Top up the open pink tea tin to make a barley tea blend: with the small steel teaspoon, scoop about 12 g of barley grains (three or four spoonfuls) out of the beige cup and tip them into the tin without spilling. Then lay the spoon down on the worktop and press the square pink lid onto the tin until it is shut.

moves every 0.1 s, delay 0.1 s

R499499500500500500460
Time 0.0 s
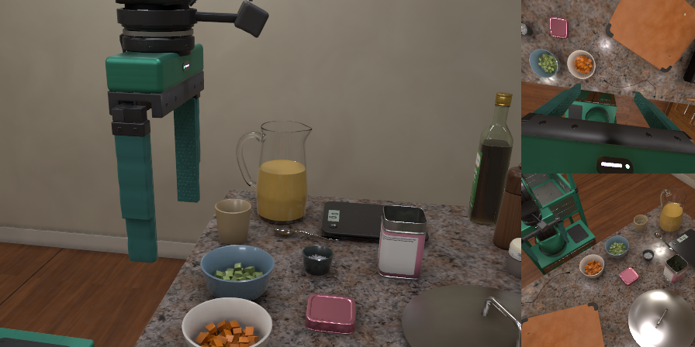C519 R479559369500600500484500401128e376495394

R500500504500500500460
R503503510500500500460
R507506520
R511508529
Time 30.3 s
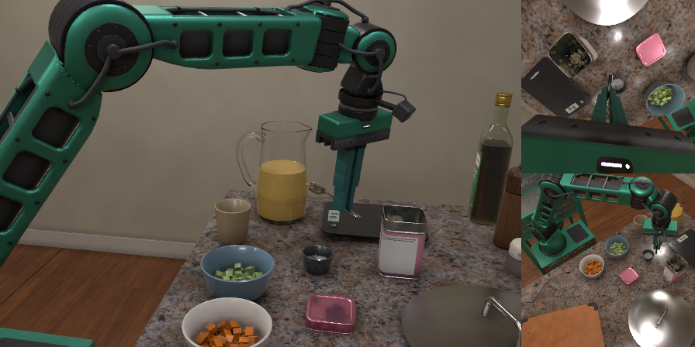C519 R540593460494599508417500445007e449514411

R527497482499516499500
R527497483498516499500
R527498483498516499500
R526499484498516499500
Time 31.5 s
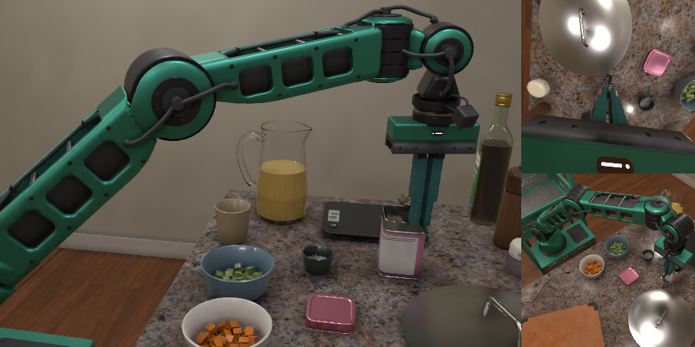C519 R568592443500600503400500497007e467531418

hold
R499499500499500497500
R500499500499500494500
R501498500498500490500
R502498499497501486500
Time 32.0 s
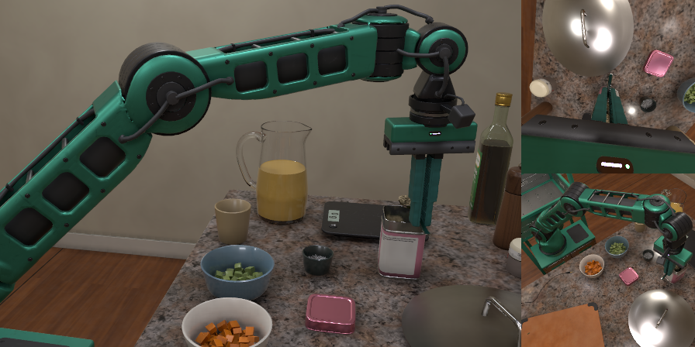C519 R568592443504600502400504497007e465529417

R501497500496501483500
R501497500496500482500
R501497500496500483500e480485496
R500497500496500483500e481487498
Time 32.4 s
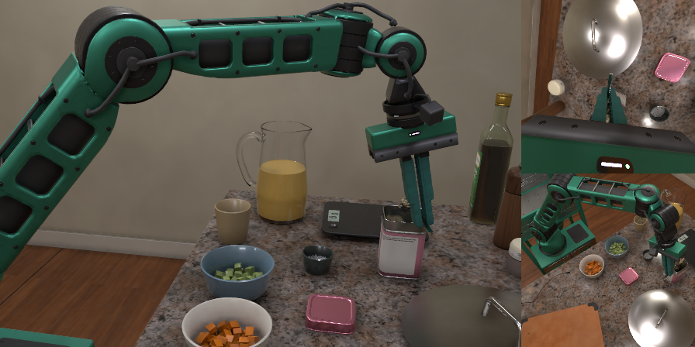C519 R570592443527596497404527497007e452517414

R499497501497500482500
R500497500497500482500
R500497500497500482500
R499497501497500482500
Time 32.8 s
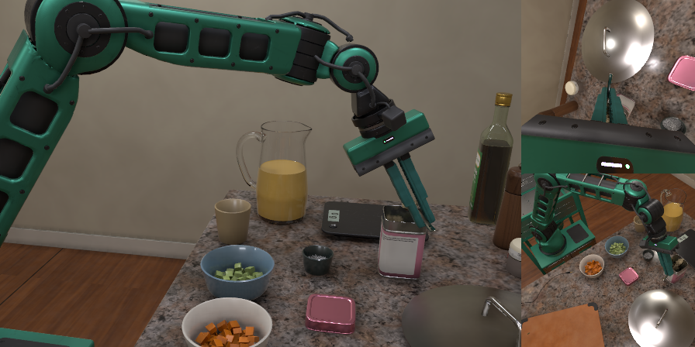C519 R571591442551586492414550495007e440509412

R499496501497500482500
R499497501497500483500
R499497500497500482500
R498497500498500482500
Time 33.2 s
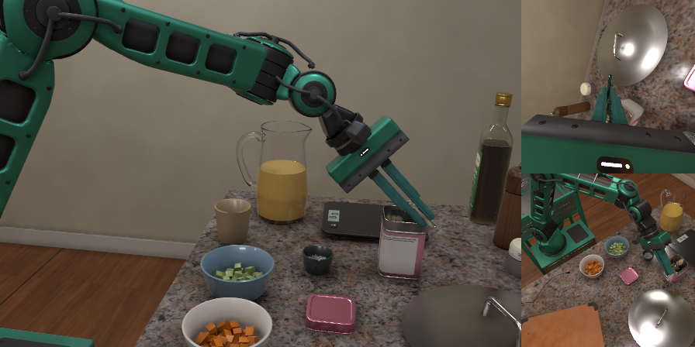C519 R571590443572569489430571493007e432505412

R498496500498500482500
R498496500497500483500
R498497501497500483500
R498497500497500485500
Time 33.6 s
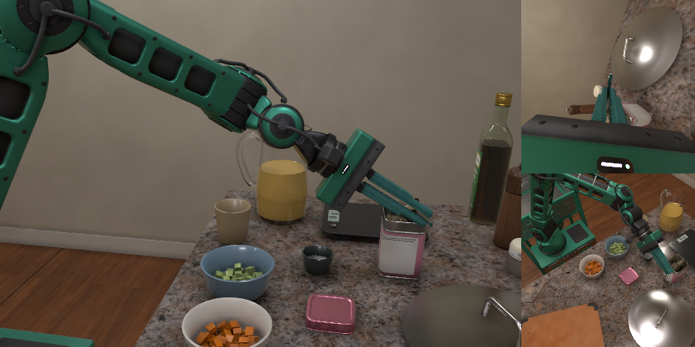C519 R571589443587547487451587490007e429505414

R498498500498501488500
R498498501499501492500
R499498501499500496500
hold
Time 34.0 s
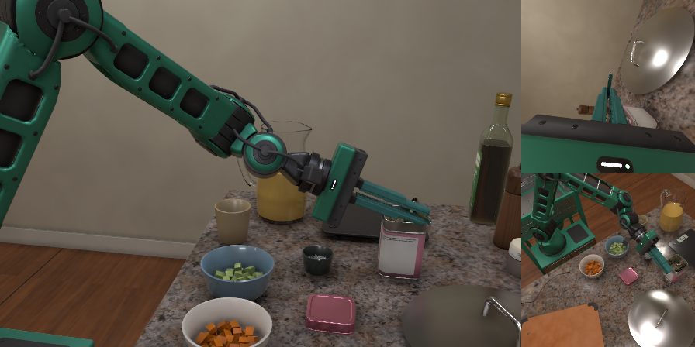C519 R570588443594530486468594487007e432507418

hold
hold
hold
R494494502499500501500
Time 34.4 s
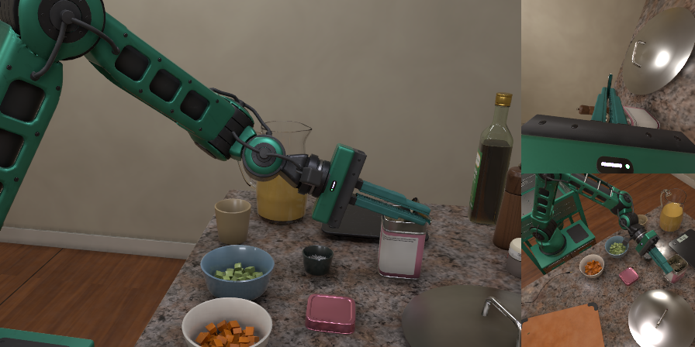C519 R571588443595529486469594487007e432507418

R489488504497500502500
R481481508494499504500
R475480511492498507500
R470482513489498510500
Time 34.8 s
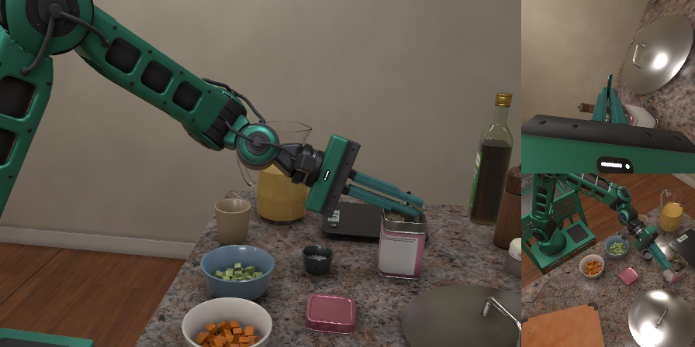C519 R566584444594532485466592482007e427504417

R469488514487498511500
R468490516486497511500
R469492515486498511500
R469494516486498512500
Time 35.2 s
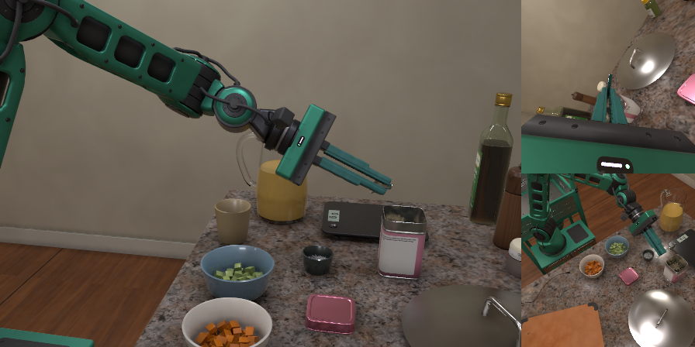C519 R553578450589543482453581464007e418501415

R468495518486498512500
R467497518486498512500
R466499518486498511500
R466501518486498511500
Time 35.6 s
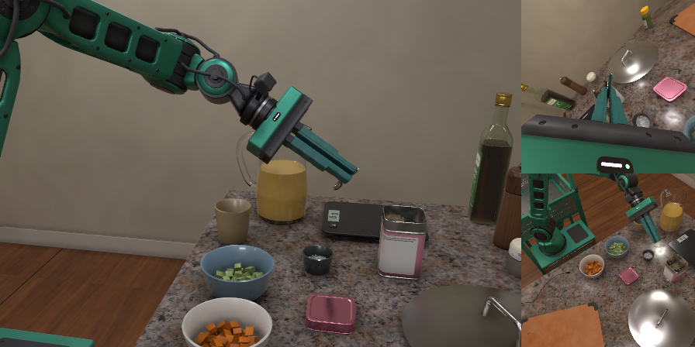C519 R538576458580555474441559444007e414501419

R465503520486497512500
R464506521486498512500
R462507521486498511500e506513533
R461510522486498511500e498514538
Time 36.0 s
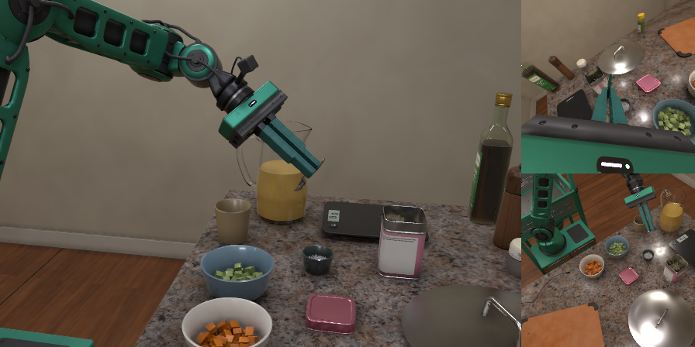C519 R525577465572561467437539433007e414503426

R461511522486498511500e492516542
R464511521486498511500e491517542
R466510520487498510500e490518540
R475508514491499507500e492515531
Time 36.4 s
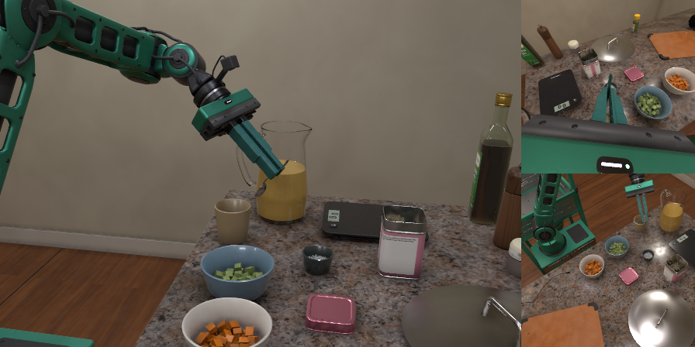C519 R508582475563564457435513425007e408508441

R483505510494499504500e495512522
R491502504497500502500e501507512
R496500502499500501500
hold
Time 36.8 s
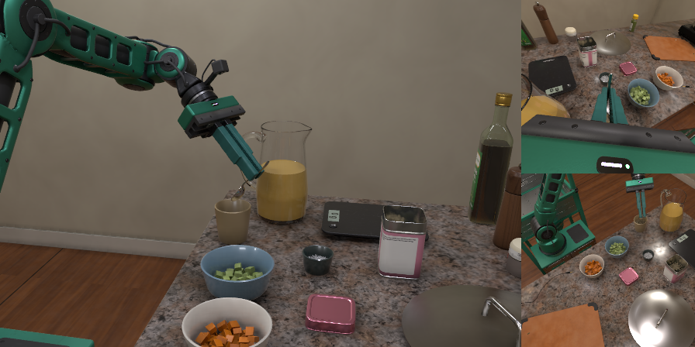C519 R500585479559564451436500423007e403512451

hold
R499505501498500498500e503505507
R499512501497500496500e499508512
R498517501496500495500e497510516
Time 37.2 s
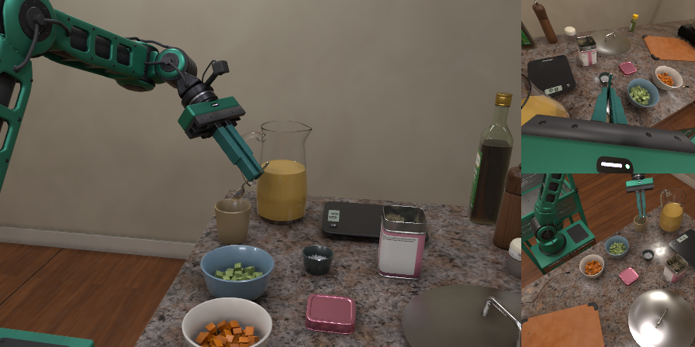C519 R501587479560563450436500423007e401514453

R498519501496500494500e497511517
R497519502496500496500e501511515
R496516502498500498500
R496514503
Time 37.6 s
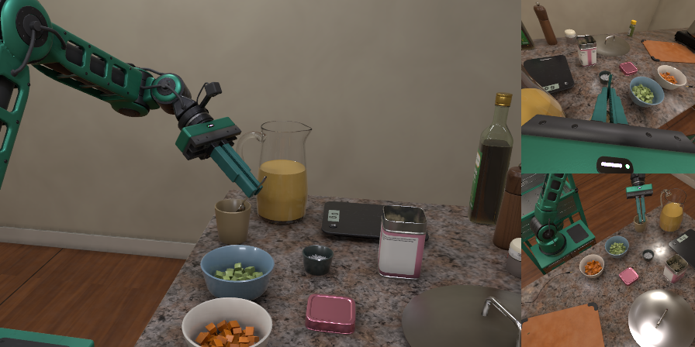C519 R500594480564556447436500423007e398517458

R495512503501500501500
R494510504
R494508505502500502500
R493505506
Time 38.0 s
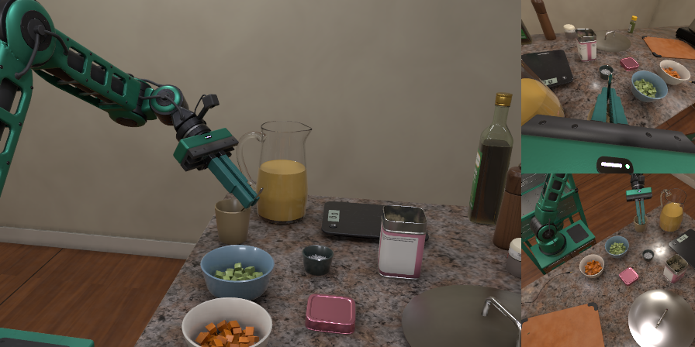C519 R498601481563557447436500423007e398518460

R493501506501500501500
R494500504502500503500
R498499501505500506500
R502499498507500508500
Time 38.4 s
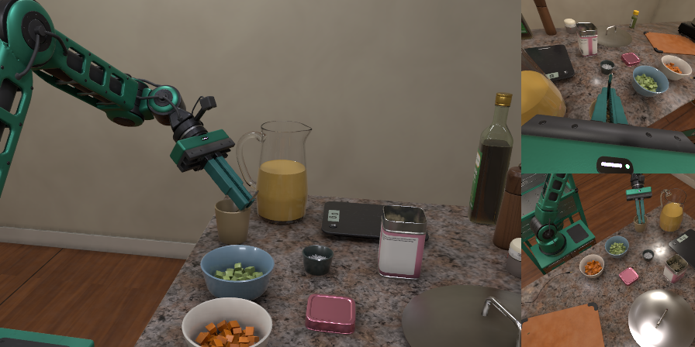C519 R496602483562559448436500423007e398518459

R503501497508500510500
R503502496509500510500
R503501497510499511500
R503500497510499511500
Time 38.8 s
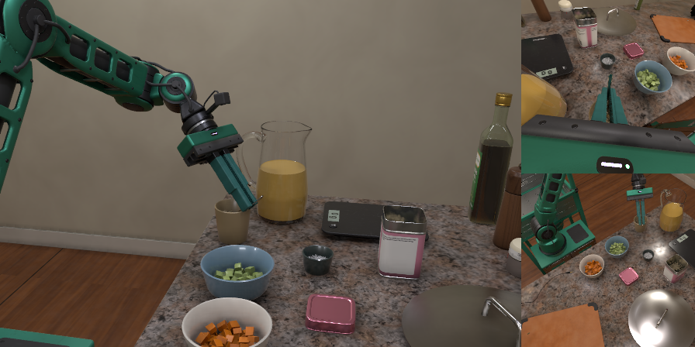C519 R498603481553572455436500424007e403512450

R503500497510500511500
R503500497510500512500
R504500497510500512500
R504500497510500511500
